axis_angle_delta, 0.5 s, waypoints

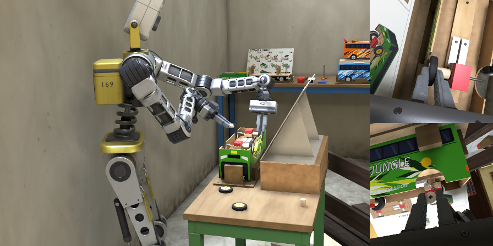R 406 87 171, 76 -29 -58, 35 94 0, 17. L 544 45 153, -18 -38 -91, -94 34 4, 11. Base. Camera 201 -2053 665, 1 98 -22, 100 -2 -4

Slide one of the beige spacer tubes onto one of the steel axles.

right position: 1.8 -0.7 -2.8; rotation: 0.46 0.86 0.21 2.3; gripper: 0.0
left position: 0.0 0.0 0.0; gripper: 0.0
base: 0.0 0.0 0.0
